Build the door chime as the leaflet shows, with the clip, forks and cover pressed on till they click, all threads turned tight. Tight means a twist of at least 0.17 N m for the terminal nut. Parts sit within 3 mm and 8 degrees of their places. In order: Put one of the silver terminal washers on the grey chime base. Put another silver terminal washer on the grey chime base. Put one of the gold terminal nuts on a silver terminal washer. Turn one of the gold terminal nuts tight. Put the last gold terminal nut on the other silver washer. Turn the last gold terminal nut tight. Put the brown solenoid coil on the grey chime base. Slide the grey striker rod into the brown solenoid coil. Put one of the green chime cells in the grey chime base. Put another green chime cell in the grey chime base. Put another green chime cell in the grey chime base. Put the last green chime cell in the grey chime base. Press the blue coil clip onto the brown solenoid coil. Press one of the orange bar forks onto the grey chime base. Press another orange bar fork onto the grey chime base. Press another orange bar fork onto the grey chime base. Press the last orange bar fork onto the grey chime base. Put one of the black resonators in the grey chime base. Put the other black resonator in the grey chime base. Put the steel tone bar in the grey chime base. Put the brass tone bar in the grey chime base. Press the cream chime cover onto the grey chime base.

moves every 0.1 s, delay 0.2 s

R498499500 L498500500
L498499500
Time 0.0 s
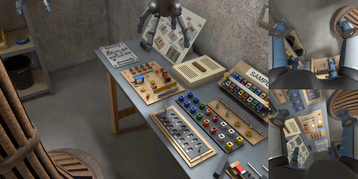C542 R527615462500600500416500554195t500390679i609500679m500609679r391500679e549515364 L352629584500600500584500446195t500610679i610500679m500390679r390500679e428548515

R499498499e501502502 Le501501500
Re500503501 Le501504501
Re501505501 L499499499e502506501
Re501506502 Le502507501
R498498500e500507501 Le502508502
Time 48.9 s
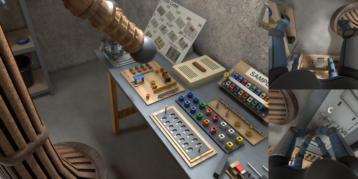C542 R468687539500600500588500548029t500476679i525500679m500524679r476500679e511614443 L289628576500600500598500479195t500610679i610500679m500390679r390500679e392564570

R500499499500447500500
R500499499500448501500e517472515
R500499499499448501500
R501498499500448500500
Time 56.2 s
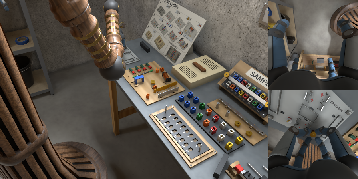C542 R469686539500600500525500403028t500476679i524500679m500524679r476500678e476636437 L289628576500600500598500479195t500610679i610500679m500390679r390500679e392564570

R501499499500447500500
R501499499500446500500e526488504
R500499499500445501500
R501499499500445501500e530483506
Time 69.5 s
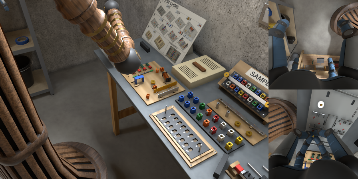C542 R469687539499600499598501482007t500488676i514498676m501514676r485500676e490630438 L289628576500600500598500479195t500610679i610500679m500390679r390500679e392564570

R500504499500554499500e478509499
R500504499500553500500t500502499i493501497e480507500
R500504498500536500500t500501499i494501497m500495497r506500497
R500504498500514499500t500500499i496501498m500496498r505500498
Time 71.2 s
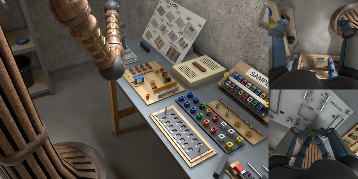C542 R469687539500600500523500403024t500478678i521500678m500521678r479500678e475637437 L289628576500600500598500479195t500610679i610500679m500390679r390500679e392564570

R500499499500462500500e517493504
R501498499500450500500
R501499499500447500500e525489505
R500499498500446500500
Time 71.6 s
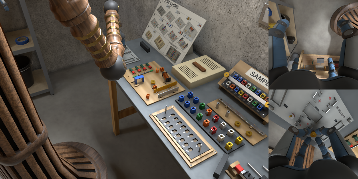C542 R468687539500600500550500413029t500476678i524500679m500524679r476500679e478636437 L289628576500600500598500479195t500610679i610500679m500390679r390500679e392564570

R501499498500446501500e528485506
R500499499500446501500
R501499499500446500500e530481509
R500499499500446500500
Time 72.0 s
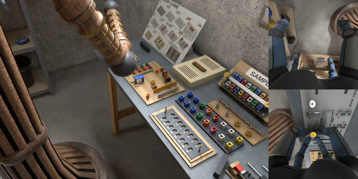C542 R469687539500600500598500478029t500476679i524500679m500524679r476500679e489631438 L289628576500600500598500479195t500610679i610500679m500390679r390500679e392564570

R501499499499446501500e530478511
R501499498499446501500
R501498499500446501500e528474512
R500499499500446501500
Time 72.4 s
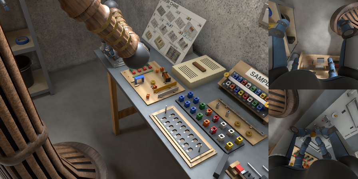C542 R469687539501600500582499558029t500476679i524500679m500524679r476500679e502623440 L289628576500600500598500479195t500610679i610500679m500390679r390500679e392564570

R500499499500446501500e523472514
R500499499500446501500
R501498499500446500500
R500499499500447500500e518472516
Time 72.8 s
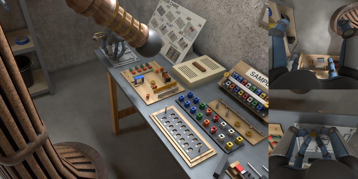C542 R469687539500600500512500599029t500476679i525500679m500524679r476500679e513611445 L289628576500600500598500479195t500610679i610500679m500390679r390500679e392564570

R500499499500448500500
R501499499500448501500
R500499499499449501500e511474515
R500499499500449500500
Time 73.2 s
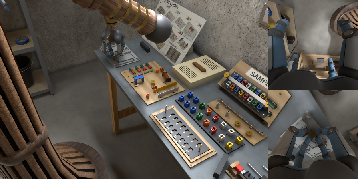C542 R469687539501600500436500577029t500476679i525500679m500524679r476500679e521599451 L289628576500600500598500479195t500610679i610500679m500390679r390500679e392564570

R500498499500448500500
R500498498500449500500e506475514
R500499498500450500500
R501499499500451501500
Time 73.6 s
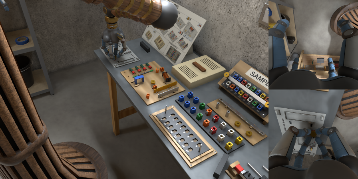C542 R469687539500600500400500498029t500476679i525500679m500524679r476500679e527585458 L289628576500600500598500479195t500610679i610500679m500390679r390500679e392564570

R501499499500451501500e503479513
R501499499500451500500
R500499498500451500500
R500499498500452500500t500501500i499500500m500499500r502500500
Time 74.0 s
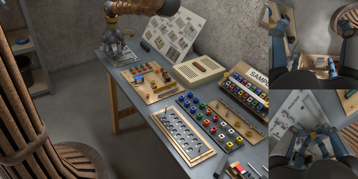C542 R469687539500600500429500430029t500476679i525500679m500524679r476500679e528576463 L289628576500600500598500479195t500610679i610500679m500390679r390500679e392564570

R500500499500468500500t500504500i496500500m500495500r505500500e499488509
R500502499500488500500r506500500
Rt500504500i495500500m500495500r506500500
R500501498t500504500i495500500m500499500r506500499
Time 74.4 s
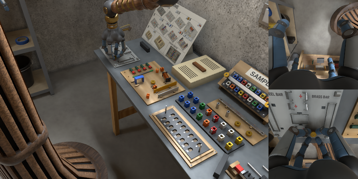C542 R469687539500600500478500402024t500478679i523500679m500522679r478500679e528571467 L289628576500600500598500479195t500610679i610500679m500390679r390500679e392565570

R501500498t500504500i495500500r501500499
Rt500504500i499500500
Rt500502499i495500498m500495498r506500497
Rt500504497i492500495m500490495r511500495
